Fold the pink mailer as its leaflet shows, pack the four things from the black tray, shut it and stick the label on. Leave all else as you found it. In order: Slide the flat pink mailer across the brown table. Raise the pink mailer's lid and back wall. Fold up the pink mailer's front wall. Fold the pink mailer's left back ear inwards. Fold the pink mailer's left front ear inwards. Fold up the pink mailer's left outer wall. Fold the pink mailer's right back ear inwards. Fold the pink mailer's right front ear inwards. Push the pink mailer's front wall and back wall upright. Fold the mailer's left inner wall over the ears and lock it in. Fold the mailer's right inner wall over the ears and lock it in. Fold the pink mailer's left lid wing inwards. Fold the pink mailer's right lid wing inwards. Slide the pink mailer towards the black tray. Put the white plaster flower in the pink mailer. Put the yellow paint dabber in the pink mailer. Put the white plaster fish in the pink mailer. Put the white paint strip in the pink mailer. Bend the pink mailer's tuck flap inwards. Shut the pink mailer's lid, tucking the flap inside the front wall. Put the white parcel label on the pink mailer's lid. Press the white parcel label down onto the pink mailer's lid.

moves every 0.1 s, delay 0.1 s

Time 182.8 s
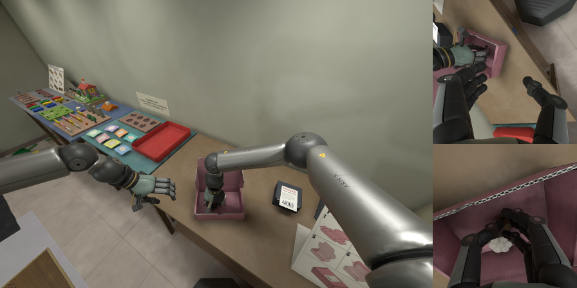C541 R497676332500600500403500525010t500489645i523503644m500516648r477500645e560566318 L447634323549587510415550481065t500542645i523460646m500460646r477459646e361551265 E500541

Rt500503499m500493498
Rt500501500m500499500
Rt500499500i500501500m500501500r500501500
hold
Rt500499499i500502500m500500499r500502500
Rt500498499i500502500m500501499r500502500
Rt500496499i500504500m500503499r500504500
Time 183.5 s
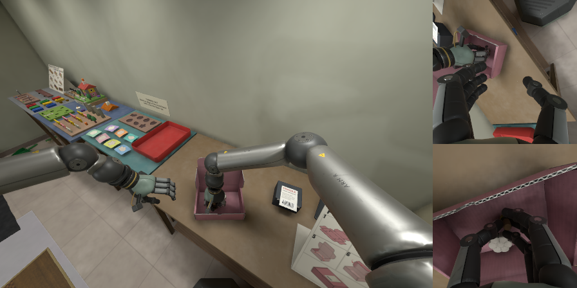C541 R497676332500600500403500525012t500488645i523504644m500518647r477501645e560566318 L447634323549587510415550481065t500542645i523460646m500460646r477459646e361551265 E500541

Rt500497500m500503500
Ri500505501m500501500r500506501
Rt500500501i500505502m500498500r500509502
Rt500500501i500505502m500496500
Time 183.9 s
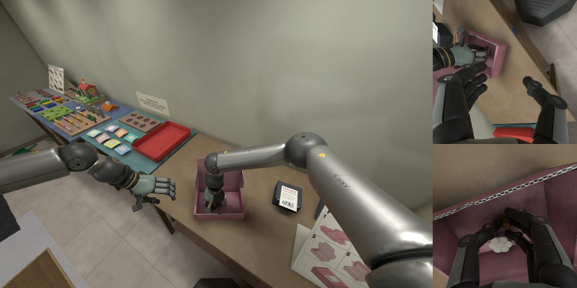C541 R497676332500600500403500525017t500485644i523510645m500519647r477508646e560566318 L447634323549587510415550481065t500542645i523460646m500460646r477459646e361551265 E500541

Rm500496500r500506501
Rm500496499
Ri500502500m500497500
Rm500498500
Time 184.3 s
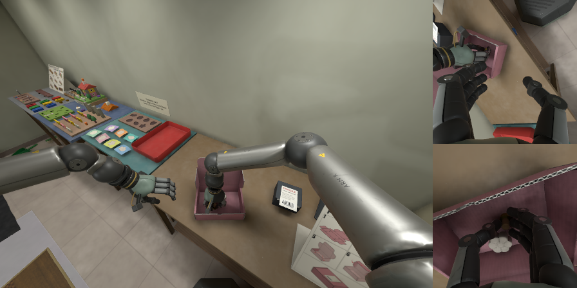C541 R497676332500600500403500525013t500485645i523512646m500515647r477513647e560566318 L447634323549587510415550481065t500542645i523460646m500460646r477459646e361551265 E500541

Ri500501500
hold
R501494499t500497500i500503500m500502500r500503500
R501483499t500492500i500506500m500506500r500507500
R501470498t500490500i500509500m500509500r500510500
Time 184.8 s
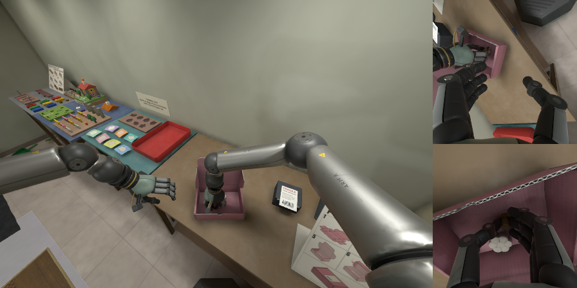C541 R497675332500600500403500525013t500484645i523514646m500515647r477514647e560566318 L447634323549587510415550481065t500542645i523460646m500460646r477459646e361551265 E500541

R502458495t500489500i500511500m500511500r500511500
R509456490t500489500i500512500m500511500r500511500
R520465486t500488500i500512500m500511500r500512500e524476499 Le502500502
R535479485500501500500t500488500i500512500m500511500r500512500e531474496
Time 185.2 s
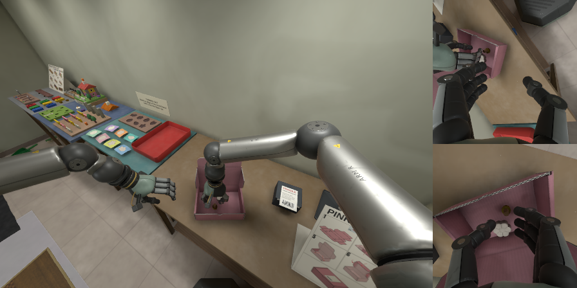C541 R500657330500600500403500525039t500471645i523528646m500528647r477528647e569554319 L447634323549587510415550481065t500542645i523460646m500460646r477459646e361551265 E500541

R550493487t500488500i500512500m500512500r500512500e542481492
R559501491499501500500t500487500i500512500m500512500r500512500e550491488
R563504492499501500500i500509500m500509500 Le499502501
R561504494500501500500
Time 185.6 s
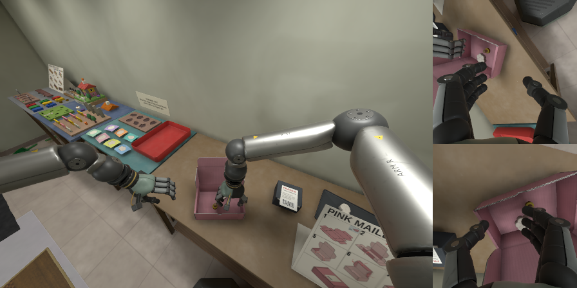C541 R519654326500600500403500526063t500460645i523540647m500540647r477540647e584548316 L447634323549587510415550481065t500542645i523460646m500460646r477459646e361551265 E500541

R560502499
R559498508500501500500
R558496516
R557495523500501499500
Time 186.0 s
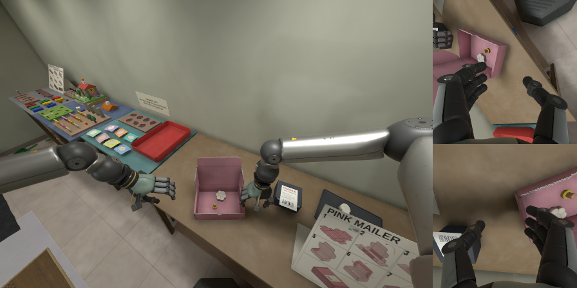C541 R547654327499600500404499527073t500454645i523545647m500545647r477545647e611547302 L447633323549587510415550481065t500542645i523460646m500460646r477459646e360551265 E500541

R557494525500502499500
R557494525
R555494524500501500500e517496483
R556495519500501500500e515497484
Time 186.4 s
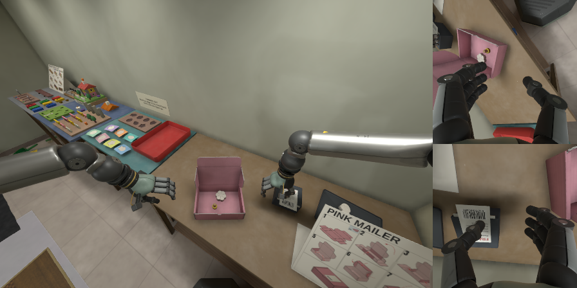C541 R569652337500600500404500529073t500454645i523545647m500545647r477545647e620547294 L447633323549587510415550481065t500542645i523460646m500460646r477459646e360551265 E500541

R558497510500501500500e516498481
R559500501e517501479
R561502495500501499500e518504477
R562503491500502499500e518503475
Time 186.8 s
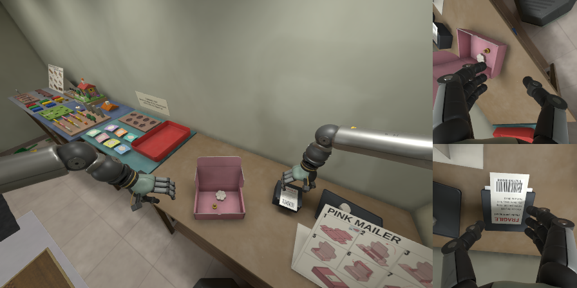C541 R594650343499600499405499530073t500454645i523545647m500545647r477545647e628545285 L447633323549587510415550481065t500542645i523460646m500460646r477459646e360551265 E500541

R561505490e516504476
R560504492501501500500e512504480
R561506492e508507486
R559508492500501500500e506508491
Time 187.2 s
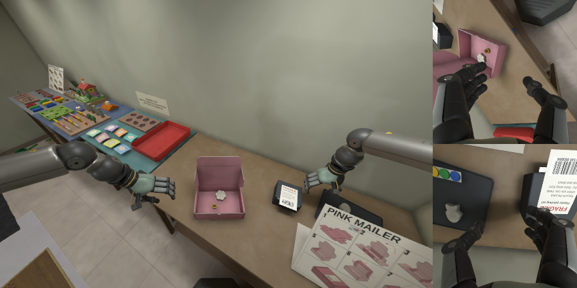C541 R622652340499600500405499532073t500454645i523545647m500545647r477545647e634547274 L447632323549587510415550481065t500542645i523460646m500460646r477459646e360551265 E500541

R559510493e502512497
R560511493500502499500
R559511493
R548507494
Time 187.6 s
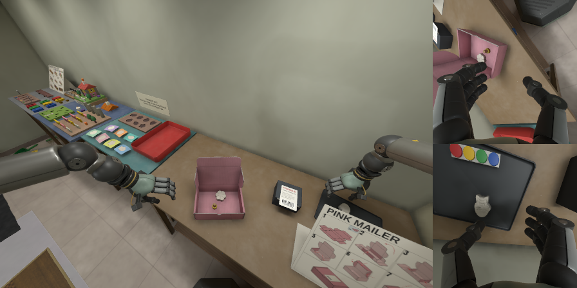C541 R648657337499600499406499534073t500454645i523545647m500545647r477545647e636552271 L447633323549587510415550481065t500542645i523460646m500460646r477459646e360551265 E500541

R524503496e496510505
Re499505503
hold
hold
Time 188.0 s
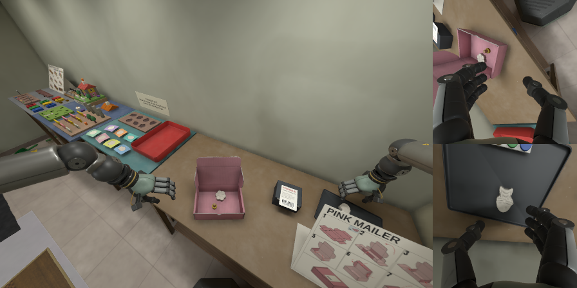C541 R661660335499600499406500534073t500454645i523545647m500545647r477545647e635555273 L447633323549587510415550481065t500542645i523460646m500460646r477459646e359551265 E500541

hold
hold
hold
R498499499
hold
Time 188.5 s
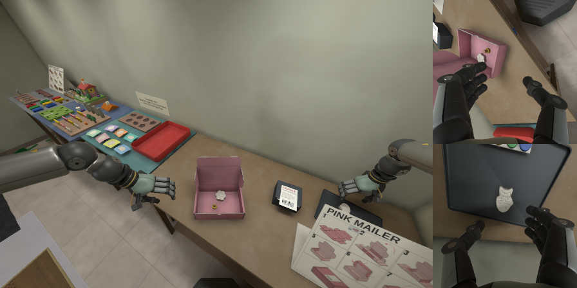C541 R661660336500600500406500534073t500454645i523545647m500545647r477545647e635555273 L447633323549587510415550481065t500542645i523460646m500460646r477459646e360551265 E500541

R498499499
hold
hold
R497507493500502500500t500501500i500499500m500499500r500499500
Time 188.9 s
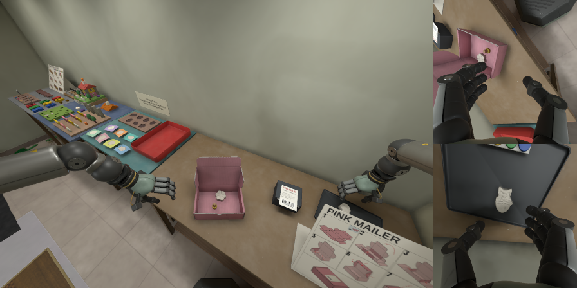C541 R661660336500600500406500534073t500454645i523545647m500545647r477545647e635555273 L447633323549587510415550481065t500542645i523460646m500460646r477459646e360551265 E500541

R495516487500504500500t500504500i500495500m500496500r500495500
R495521486500503500500t500508500i500492500m500492500r500492500
R496522489500503500500t500509500i500495500m500491500r500495500
R497523494t500504500i500495500m500495500r500495500
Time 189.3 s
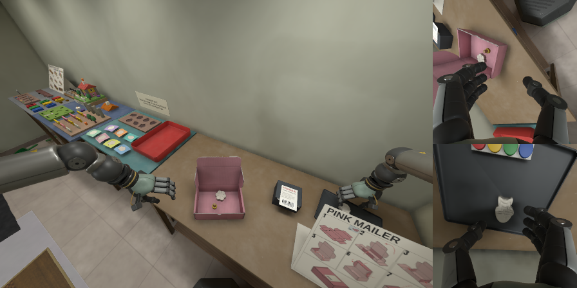C541 R659667331500600499408500538064t500458645i523540647m500540647r477539647e636557271 L447633323549587510415550481065t500542645i523460646m500460646r477459646e360551265 E500541

R498522498t500504500i500495500m500496500r500496500
R499518499t500503499i500497500m500498499r500497500
R500513499t500501500i500499500r500499500
R499506499t500502500i500499500m500499500r500499500
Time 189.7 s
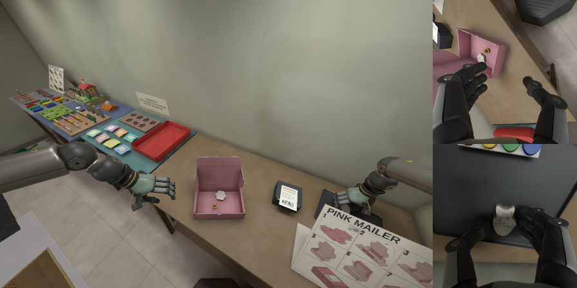C541 R659677330500600499408500539054t500463645i523536647m500535647r477536647e635562272 L447633323549587510415550481065t500542645i523460646m500460646r477459646e360551265 E500541

Rt500501500
Rr500499500
Ri500499500
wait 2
Rt500504500i500497500m500496500r500496500
Rt500505500i500495500m500495500r500495500
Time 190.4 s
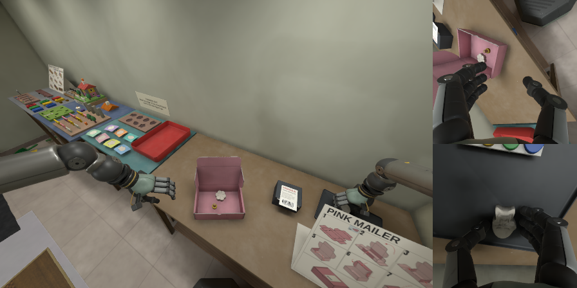C541 R659678330500600499408500539053t500464645i523535647m500534647r477535647e635563273 L447633323549587510415550481065t500542645i523460646m500460646r477459646e360551265 E500541

Rt500505500i500495500m500495500r500495500
Rt500505500i500495500m500495500r500494500
Rt500505500i500495500m500494500r500494500
Rt500506500i500495500m500494500r500494500
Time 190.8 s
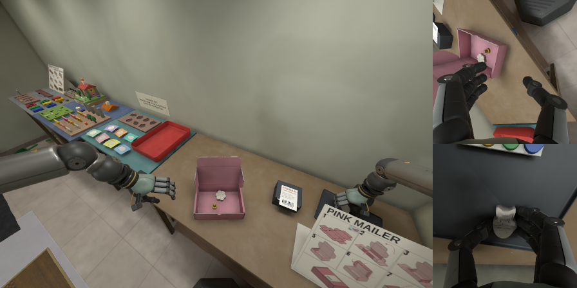C541 R659678330500600499408500539042t500469645i523529647m500528647r477528647e635563273 L447633323549587510415550481065t500542645i523460646m500460646r477459646e360551265 E500541

Rt500501500i500495500m500499500r500494500
Ri500498500r500494500
Ri500500499r500494500
Rr500494500
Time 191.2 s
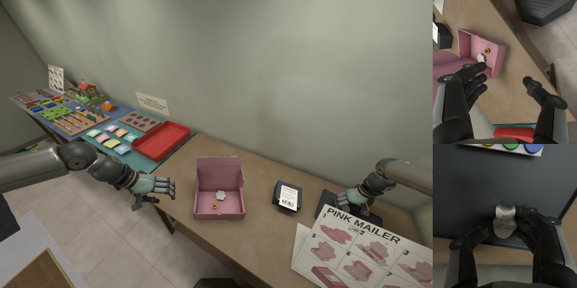C541 R659678330500600499408500539041t500469646i523526647m500528647r477520647e635563273 L447633323549587510415550481065t500542645i523460646m500460646r477459646e360551265 E500541

Rr500494500
Rt500502499m500498499r500499499
Rt500507498i500498500m500496499r500498499
Rt500510498i500496500m500495499r500497499
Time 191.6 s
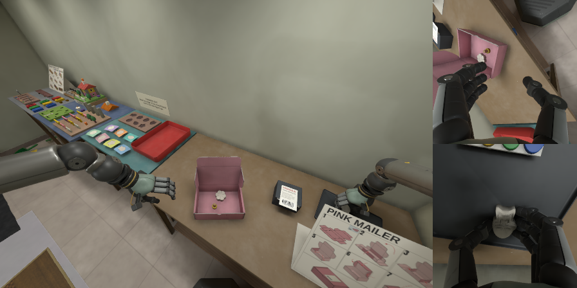C541 R659678330500600499408500539040t500469645i523527646m500527647r477518647e635563273 L447633323549587510415550481065t500542645i523460646m500460646r477459646e360551265 E500541

Rr500496499
hold
Ri500496499m500495499r500495498
hold
Rt500509498
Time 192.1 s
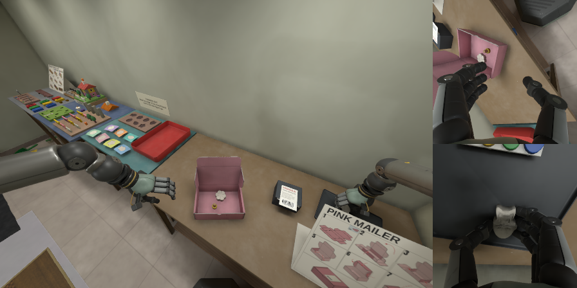C541 R659678330500600499408500539038t500471645i523526646m500527647r477518647e635563273 L447633323549587510415550481065t500542645i523460646m500460646r477459646e360551265 E500541

R500494499m500494499
R499485499i500496499
R498474499
R497467499t500510498
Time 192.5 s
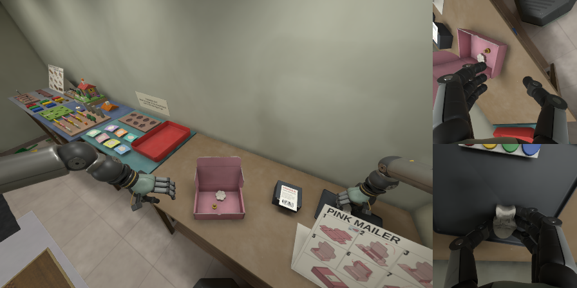C541 R658674330500600499408500539038t500471645i523526646m500527647r477518647e635561272 L447633323549587510415550481065t500542645i523460646m500460646r477459646e360551265 E500541

R489465501500498500500i500495499
R475469504500496500500
R460473509500494500500t500511497r500494499
R448477512500492500500e498488505
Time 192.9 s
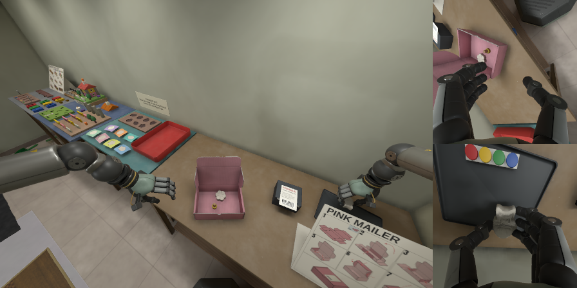C541 R651660332500600500407500536038t500471645i523526646m500527647r477518647e638556267 L447633323549587510415550481065t500542645i523460646m500460646r477459646e360551265 E500541

R441480515500490500500r500494498
R439482515500490500500m500493498
R440486511499490500500
R439489510500490500500
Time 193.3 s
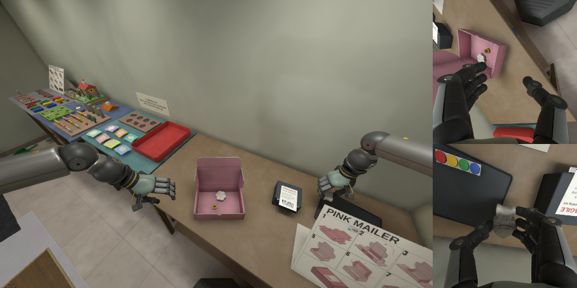C541 R626653339500600500402500522038t500471645i523526646m500527647r477518647e637552270 L447634323549587510415550481065t500542645i523460646m500460646r477459646e360551265 E500541

R438493509500490500500e485494526
R437494508500491501500
R437495506500491501500
R438497503500490500500
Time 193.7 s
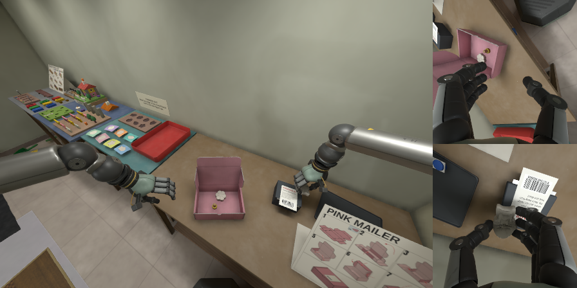C541 R599649343500600500400500507038t500471645i523526646m500527647r477518647e631550280 L447633323549587510415550481065t500542645i523460646m500460646r477459646e360551265 E500541

R439499495500490500500
R441500486500490500500e481497523
R443502478500491501500
R443503474500491501500
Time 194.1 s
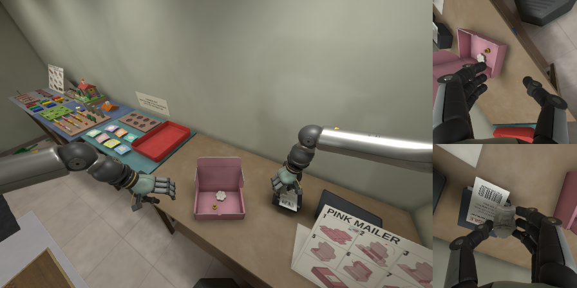C541 R572650339500600500400500492038t500471645i523526646m500527647r477518647e623550291 L447634323549587510415550481065t500542645i523460646m500460646r477459646e360551265 E500541

R444505472500490500500
R444504473500490500500e469503526 Le502500502
R442504478500492498500e457496532
R440503485500494495500e439490538
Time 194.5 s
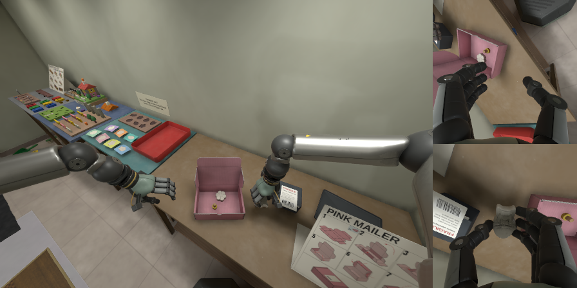C541 R547652327501600500402501478038t500471645i523526646m500527647r477518647e612551301 L447633323549587510415550481065t500542645i523460646m500460646r477459646e360551265 E500541

R441502495499496492500e421482538
R445501505500498490500e415487530
R451505511500499489500i500494498e417498520
R463511515500500491500e427500510
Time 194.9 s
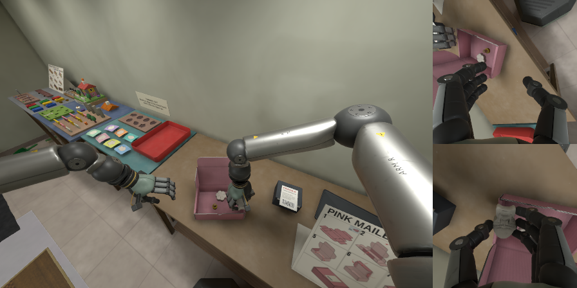C541 R521653327517599500405516473038t500471645i523526646m500527647r477518647e572545318 L447633323549587510415550481065t500542645i523460646m500460646r477459646e361551265 E500541

R476519518501500494500e444506504
R492528515501500497500e470517502
R501534509
R504535503
